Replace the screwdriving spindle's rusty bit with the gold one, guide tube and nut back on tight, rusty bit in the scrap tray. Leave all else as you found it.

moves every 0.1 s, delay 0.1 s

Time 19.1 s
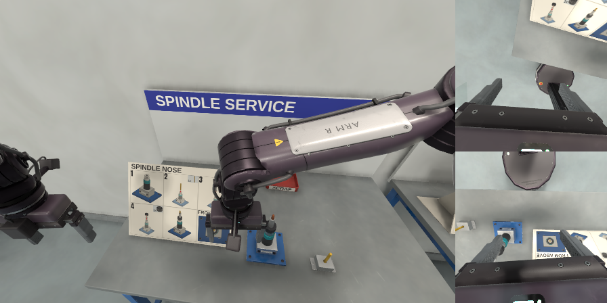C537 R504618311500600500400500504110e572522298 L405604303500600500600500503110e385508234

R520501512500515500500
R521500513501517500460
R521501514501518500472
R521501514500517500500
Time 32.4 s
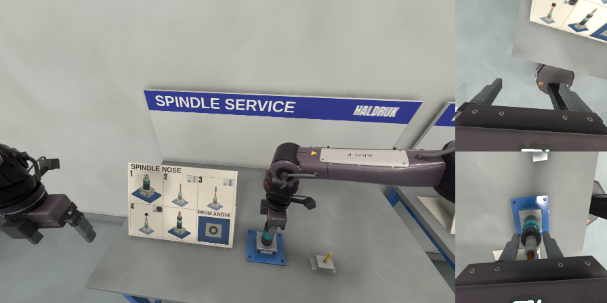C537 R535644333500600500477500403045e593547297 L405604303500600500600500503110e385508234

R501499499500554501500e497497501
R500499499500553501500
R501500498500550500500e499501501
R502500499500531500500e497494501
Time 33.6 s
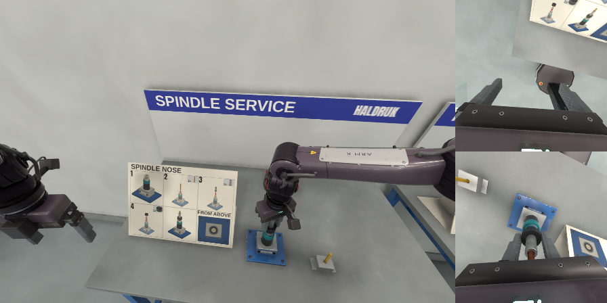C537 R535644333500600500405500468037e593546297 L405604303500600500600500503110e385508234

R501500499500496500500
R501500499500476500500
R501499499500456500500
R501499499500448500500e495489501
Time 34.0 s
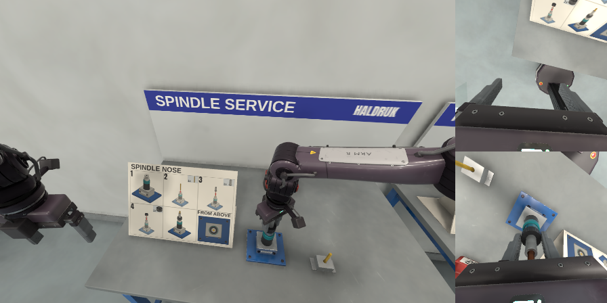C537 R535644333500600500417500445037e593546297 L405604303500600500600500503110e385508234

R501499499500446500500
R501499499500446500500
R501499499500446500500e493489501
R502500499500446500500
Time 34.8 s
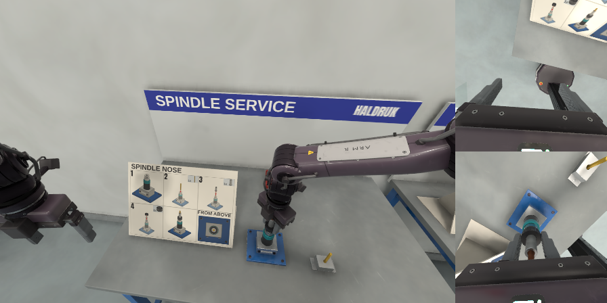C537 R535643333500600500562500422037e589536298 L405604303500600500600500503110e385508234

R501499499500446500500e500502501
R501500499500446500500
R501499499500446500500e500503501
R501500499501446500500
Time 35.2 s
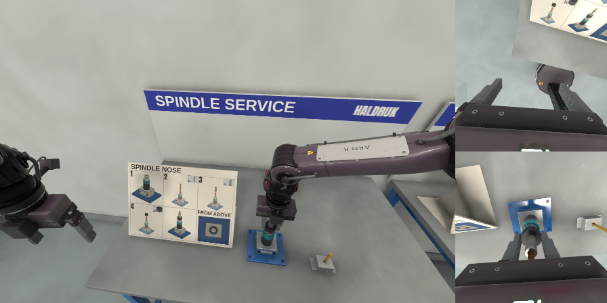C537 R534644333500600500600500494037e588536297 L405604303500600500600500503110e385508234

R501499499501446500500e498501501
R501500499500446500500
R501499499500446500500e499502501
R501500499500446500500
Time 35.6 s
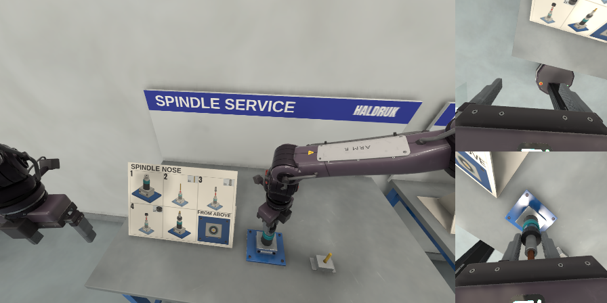C537 R535643333500600500571500570037e588536297 L405604303500600500600500503110e385508234

R501499499500446500500e500503501
R501500499500446500500
R501499499500446500500e498500501
R501499499500446500500
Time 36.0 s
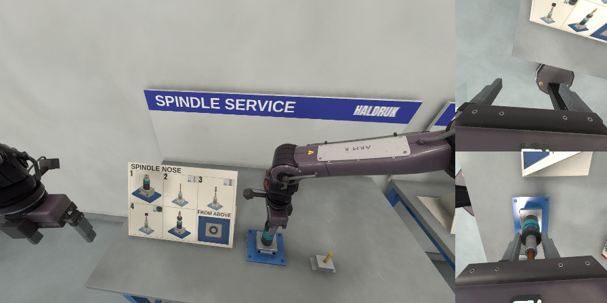C537 R535643333500600500496500600037e589536297 L405604303500600500600500503110e385508234

R501500499500450500500
R501500499500469500500
hold
hold
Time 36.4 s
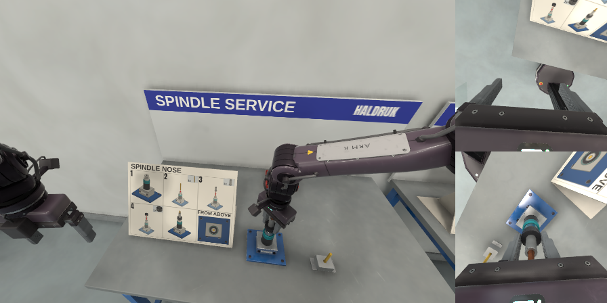C537 R535643333500600500441500581037e587534297 L405604303500600500600500503110e385508234

hold
R501500499500500500514
R501500499500500500508
hold
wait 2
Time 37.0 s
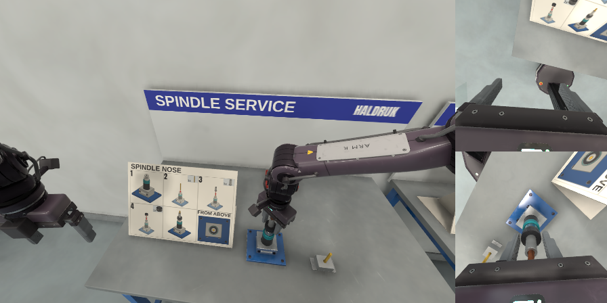C537 R535643333500600500441500581050e587534297 L405604303500600500600500503110e385508234

hold
R501499498500512500500
R501499498500535500500
R501499499500549500500
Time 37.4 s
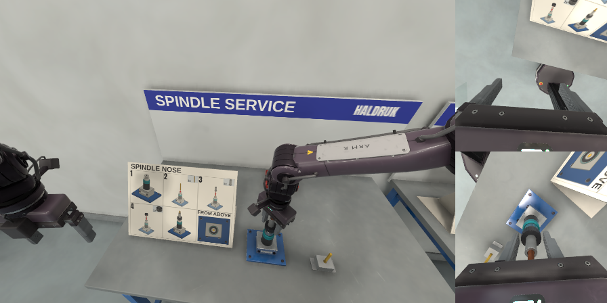C537 R535643333500600500448500585045e588534297 L405604303500600500600500503110e385508234

R501500500500553500500
R501500499501554500500
R501499499501554500500
R500499499500554500500
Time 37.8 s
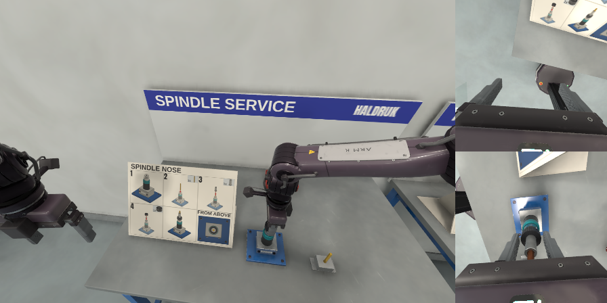C537 R535643333500600500524500597045e591540297 L405604303500600500600500503110e385508234

R501500499500554500500
R501500499500554500500e504509500
R501499499500554500500
R500499499500553500500
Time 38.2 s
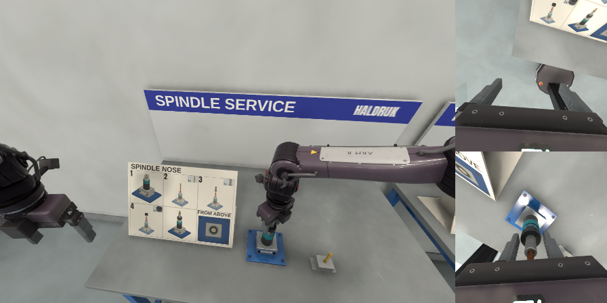C537 R535643333500600500588500547045e593545297 L405604303500600500600500503110e385508234

R500500499500553500500e500504501
R501500499500554500500e498497501
R501499499501554500500
R501499498500554500500e498500501
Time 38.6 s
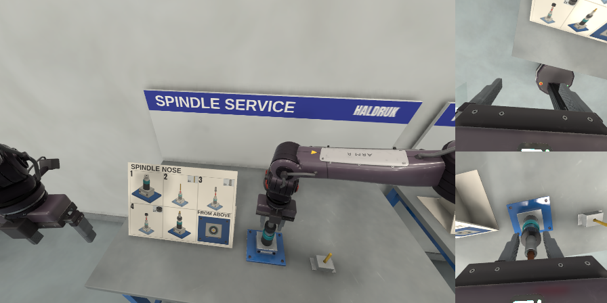C537 R535643333500600500594500466045e593547297 L405604303500600500600500503110e385508234

R501500498500554500500e498498501
R500499499500554500500
R501500499500554500500e499501501
R501499500500554500500e498497501
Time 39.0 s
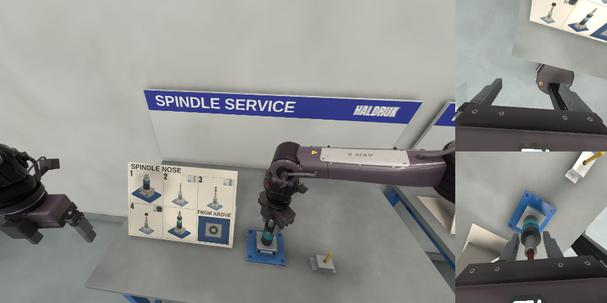C537 R535643333500600500538500407045e594548297 L405604303500600500600500503110e385508234

R500499499500554500500e499500501
R501500498500553500500e498499501
R501500499500553500500
R500499499500554500500e499500501
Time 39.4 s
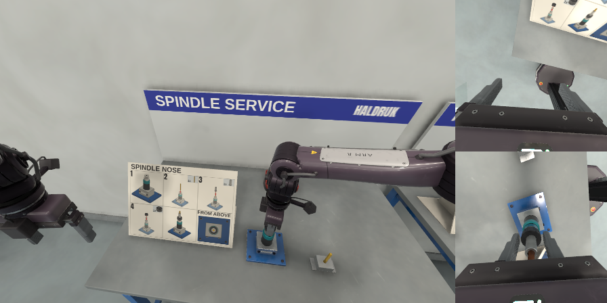C537 R535643333500600500457500410045e593547297 L405604303500600500600500503110e385508234

R501499499500554501500e497497501
R501499499500541501500
R501500498500519500500
R501500499500505500500
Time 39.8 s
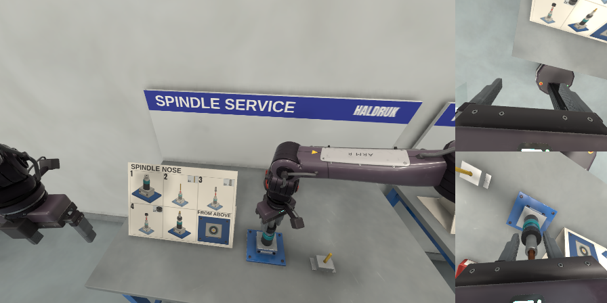C537 R535643333500600500407500464045e594548297 L405604303500600500600500503110e385508234

hold
R501499499500500500460
R501499499500500500460
R500499499500499500460
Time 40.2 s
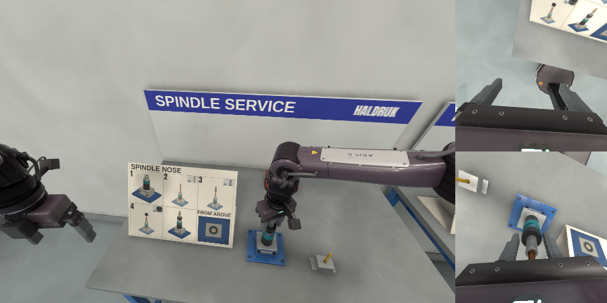C537 R535643333500600500405500468045e594548297 L405604303500600500600500503110e385508234

hold
R501499499500500500463
hold
R501499499501488500500
R501499499501466500500
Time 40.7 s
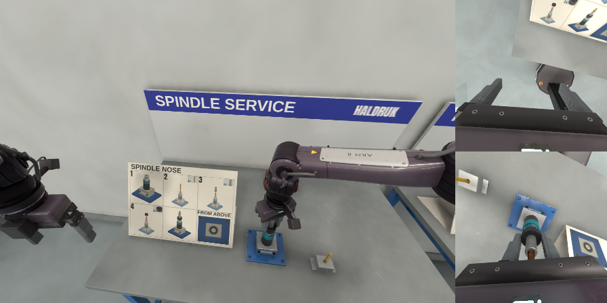C537 R535643333500600499405500468037e593548297 L405604303500600500600500503110e385508234

R501499499500451500500e496490501
R501499499500446500500
R501499499500446500500
R501499499500446500500e494489501
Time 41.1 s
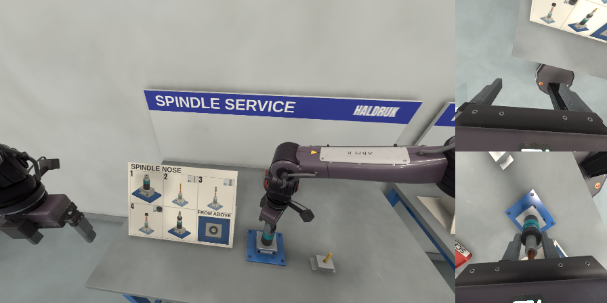C537 R535643333500600500445500416037e593545297 L405604303500600500600500503110e385508234

R501499499500446500500
R501499499500446500500
R501499499500446500500e493488501
R501499499500446500500
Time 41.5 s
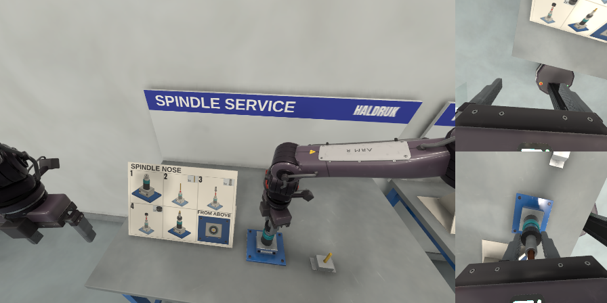C537 R535643333500600500526500403037e591540297 L405604303500600500600500503110e385508234

R501499499501446500500
R501499499501447500500e497499501
R501499499500446500500
R501499499500446500500e499502501
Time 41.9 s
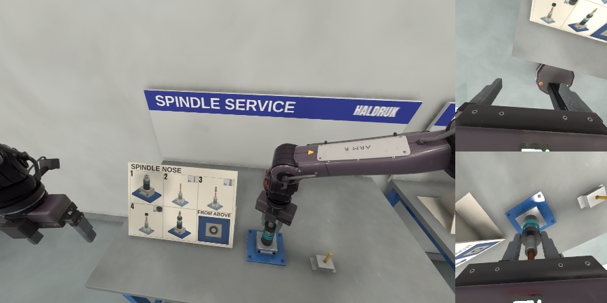C537 R535643333500600500589500454037e589536297 L405604303500600500600500503110e385508234

R501499499501446500500
R501499499500446500500e500501501
R501499499500446500500
R501499499500446500500e500502501
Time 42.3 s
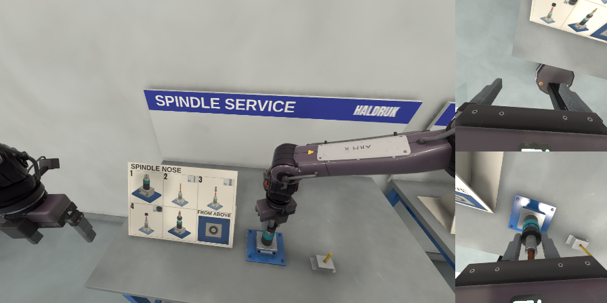C537 R535643333500600500594500535037e589536297 L405604303500600500600500503110e385508234

R501499499500446500500
R501499499500446500500e499502501
R501499499500446500500
R501499499500446500500e501501500
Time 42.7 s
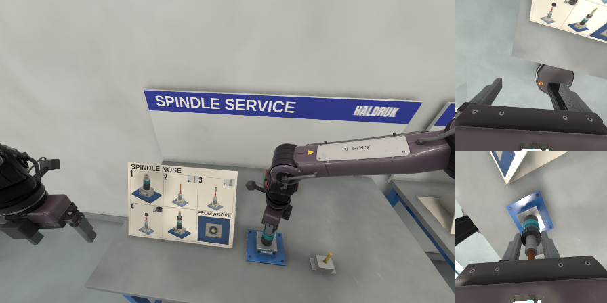C537 R535643333500600500537500593037e589537297 L405604303500600500600500503110e385508234

R501499499500446500500
R501499499500447500500
R501499499500459500500
R501500499500480500500
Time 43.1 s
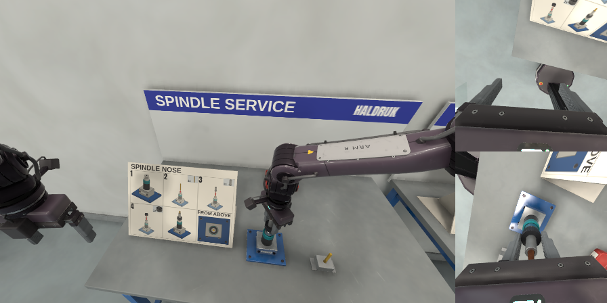C537 R535643333500600500456500590037e588535297 L405604303500600500600500503110e385508234

hold
hold
R501500499500500500515
R501500499500500500508
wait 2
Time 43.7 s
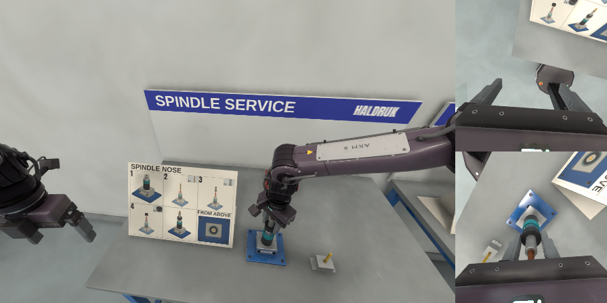C537 R535643333500600500441500581037e587534297 L405604303500600500600500503110e385508234

hold
hold
R501499498500504500500
R501499498500524500500
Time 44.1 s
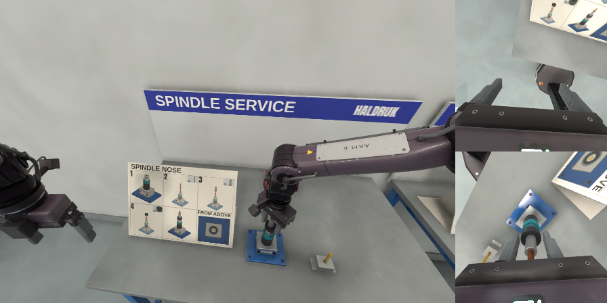C537 R535643333500600500441500581045e587534297 L405604303500600500600500503110e385508234

R501499499500544501500
R501499500500552501500
R501500499500554500500
R501500499500554500500
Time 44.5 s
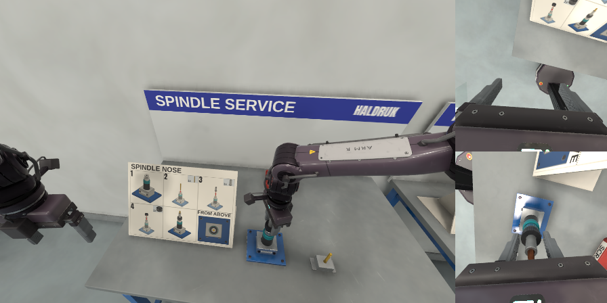C537 R535643333499600500493500600045e590538297 L405604303500600500600500503110e385508234

R501499499500554500500e502509501
R501499499500554500500
R501500499500554500500
R501500499500554500500
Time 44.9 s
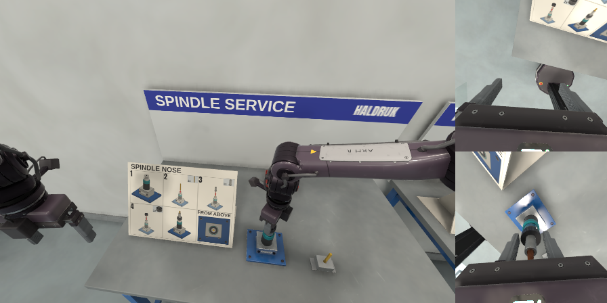C537 R535643333500600500570500572045e592542297 L405604303500600500600500503110e385508234

R500500498500553500500
R500499499500553500500e501509501
R501499499500554500500e498499501
R501499499500554500500e498497501
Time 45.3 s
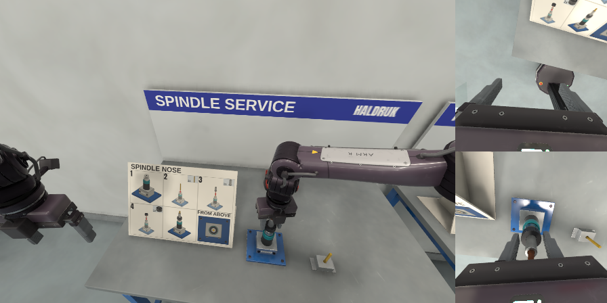C537 R535643333500600500600500497045e594548297 L405604303500600500600500503110e385508234

R500499499500554500500
R501500498500554500500e498500501
R501500499500553500500
R501499499500553500500e499502501
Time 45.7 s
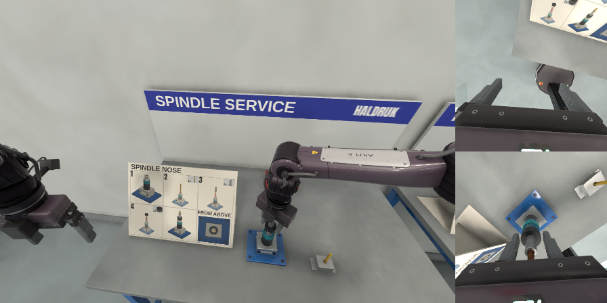C537 R535643333500600500564500423045e594547297 L405604303500600500600500503110e385508234

R501500498500554500500e498497501
R500499499500554500500
R501499499500554500500e498499501
R501500499500554500500e498497501
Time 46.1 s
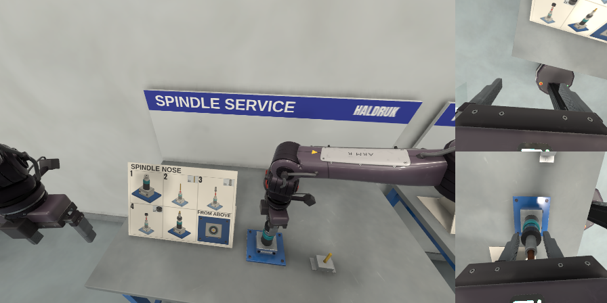C537 R534643333500600500487500401045e593547297 L405604303500600500600500503110e385508234

R500499499500554501500
R501500499500554501500e498500501
R502500499500550500500
R501499499500530500500
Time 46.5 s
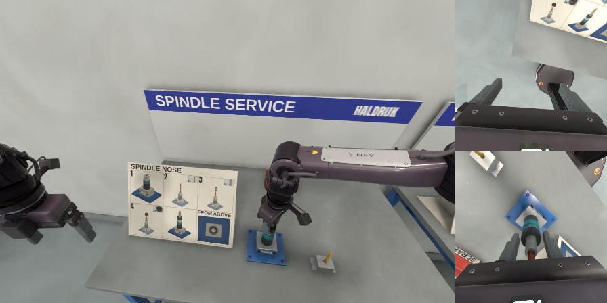C537 R535643333500600500417500444045e593547297 L405604303500600500600500503110e385508234

R501500498500510500500
hold
R500499499500500500460
R500499499500500500460
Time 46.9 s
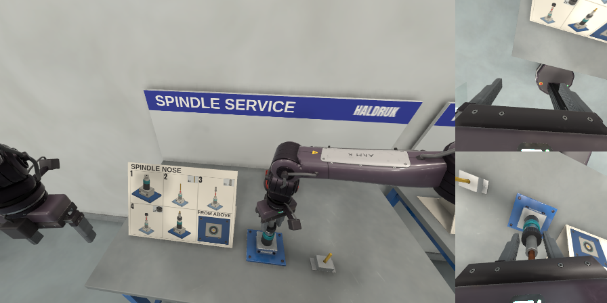C537 R535643333500600500405500468045e594548297 L405604303500600500600500503110e385508234

R501499499500499500460
R501499499500499500460
R501499499500500500490
R501499499500500500490
R501499499500496500490e498496501
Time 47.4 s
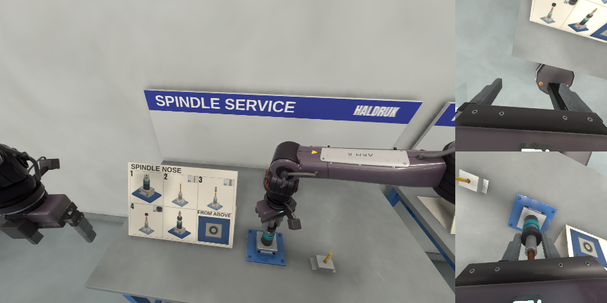C537 R535643333500600500405500468037e594548297 L405604303500600500600500503110e385508234

R501499499500477500500e497494501
R501499499500457500500
R501499499500448500500e495490501
R501499499500446500500
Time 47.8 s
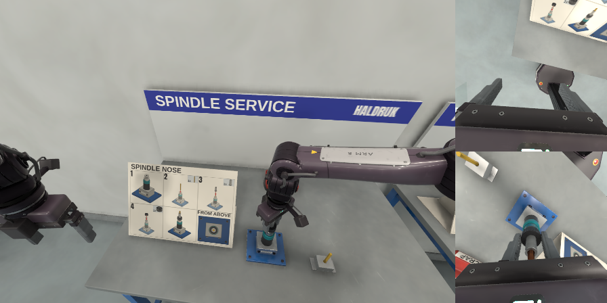C537 R535643333500600500422500437037e593546297 L405604303500600500600500503110e385508234

R501499499500446500500
R501499499500446500500e494489501
R501499499500446500500
R501499499500446500500
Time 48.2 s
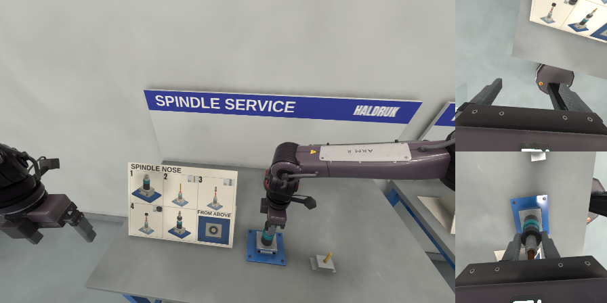C537 R535643333500600500494500400037e591541297 L405604303500600500600500503110e385508234

R501499499500446500500e492488501
R501499499500446500500e494492501
R501499499500446500500
R501499499500446500500e497498501
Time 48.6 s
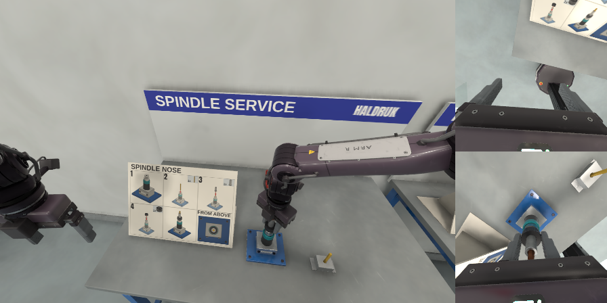C537 R535643333500600500570500429037e589537297 L405604303500600500600500503110e385508234

R501499499501446500500e499502501
R501499499501447500500
R501499499500447500500e499502501
R501499499500446500500
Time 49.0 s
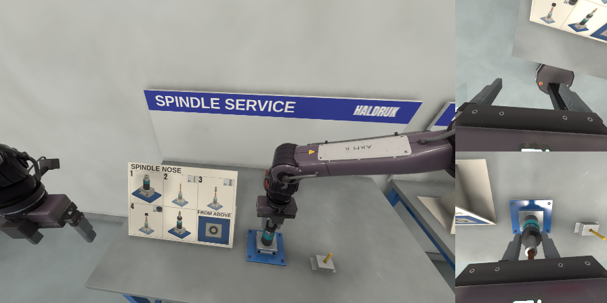C537 R535643333500600500600500504037e588535297 L405604303500600500600500503110e385508234

R501499499501446500500e500503501
R501499499501446500500
R501499499500446500500e500502501
R501499499500446500500
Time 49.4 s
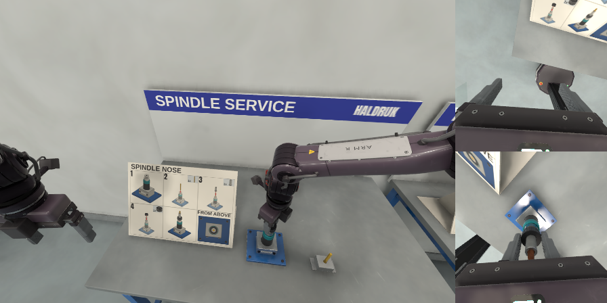C537 R535643333500600500564500577037e589536297 L405604303500600500600500503110e385508234

R501499499500446500500e499502501
R501499499500446500500
R501499499500446500500e499500501
R501499499501450500500
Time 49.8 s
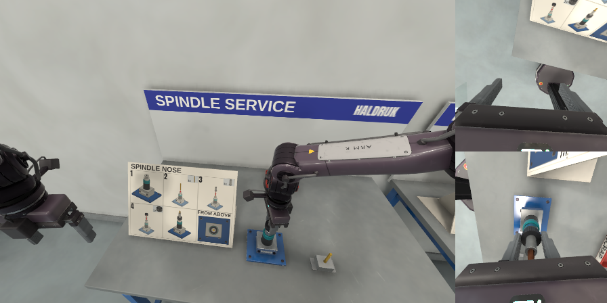C537 R535643333500600500486500599037e589536297 L405604303500600500600500503110e385508234

R501499499500469500500
Re500502501
hold
R501499499500500500500
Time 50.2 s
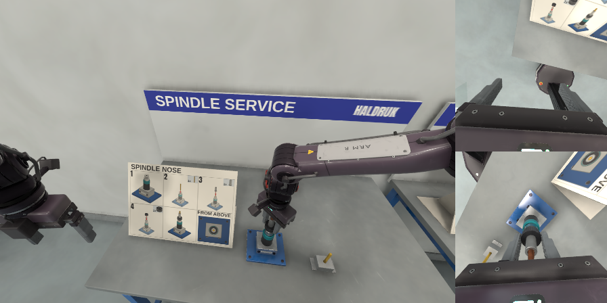C537 R535643333500600500441500581037e588536297 L405604303500600500600500503110e385508234

hold
R501499499500500500514
R501499499500500500508
hold
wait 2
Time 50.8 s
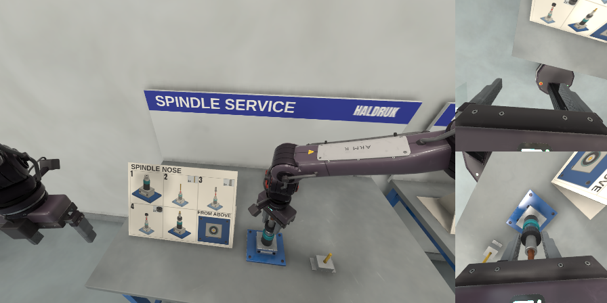C537 R535643333500600500441500581045e589536297 L405604303500600500600500503110e385508234

hold
R501500499500504500500
R501500499500523500500
R501500499500543500500
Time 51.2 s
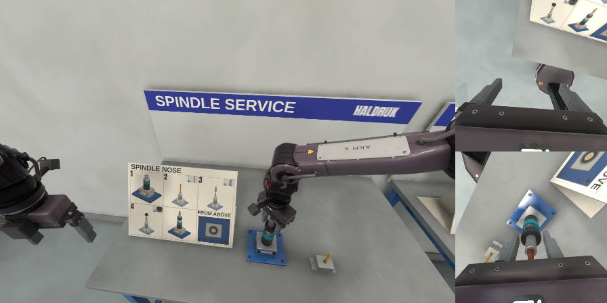C537 R535643333500600499448501585045e589536297 L405604303500600500600500503110e385508234

R501500498500551500500
R501499499501553500500
R501499499501553500500e504509500
R501500499500553500500
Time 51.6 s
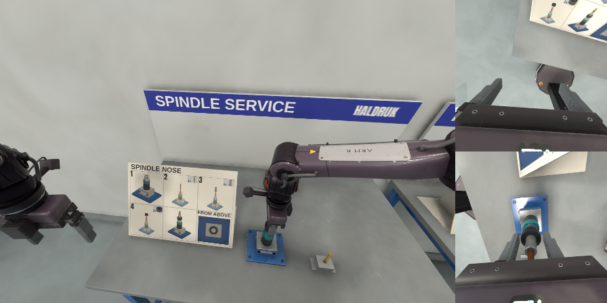C537 R535643333500600500523500597045e591542297 L405604303500600500600500503110e385508234

R501500499500553500500
R501500498500553500500
R501499498500553500500e503509500
R501499499500553500500e499504501
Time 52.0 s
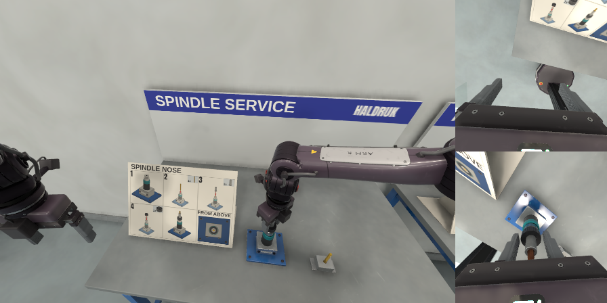C537 R535643333500600500587500549045e593546297 L405604303500600500600500503110e385508234

R501500499500553500500e498498501
R500500499500553500500
R500499499500553500500e499500501
R501500499500553500500e498497501
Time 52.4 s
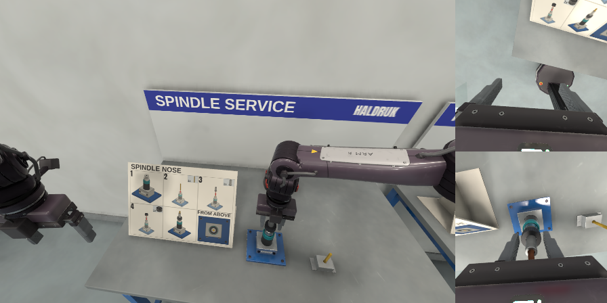C537 R535643333500600499595500469045e593547297 L405604303500600500600500503110e385508234

R501499499500553500500
R501499498500553500500e501502500
R501500498500553500500e498499501
R500499499500553500500
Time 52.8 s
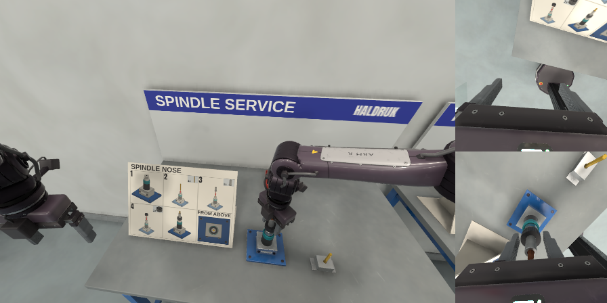C537 R535643333500600500542500409045e593547297 L405604303500600500600500503110e385508234

R501500499500553500500e498499501
R501500499500553500500
R500499499500553500500e499501501
R501499499500553500500e498497501
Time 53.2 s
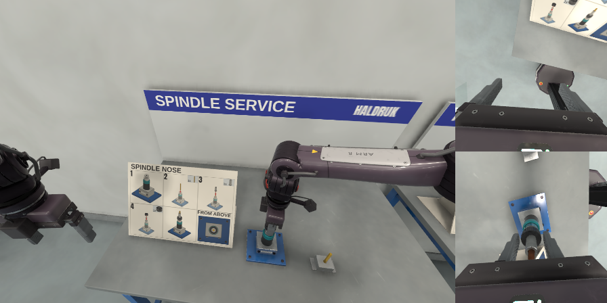C537 R535643333500600500462500407045e594547297 L405604303500600500600500503110e385508234

R501499499500553500500
R501500498500553500500e498499501
R501500499500553500500e498497501
R500499500500550500500
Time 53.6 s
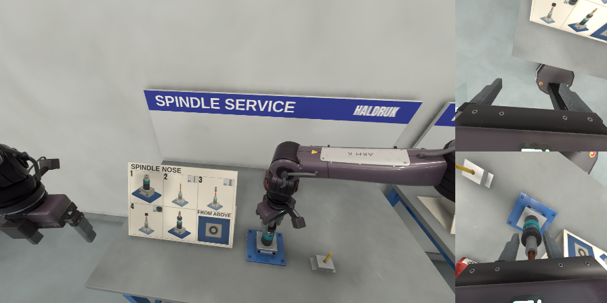C537 R535643333500600500407500464045e593547297 L405604303500600500600500503110e385508234

R501500499500531500500
R501499499
hold
R501499499500500501460
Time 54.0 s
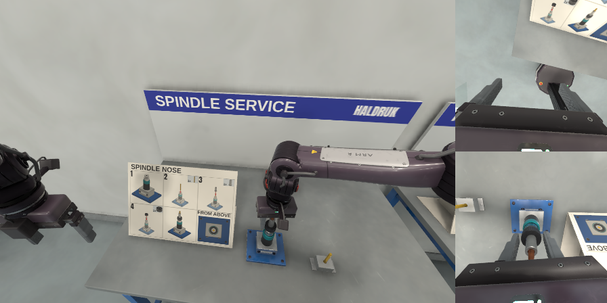C537 R535643333500600500400500502045e594548297 L405604303500600500600500503110e385508234

R501499499500500500460
R501500498500500500460
hold
hold
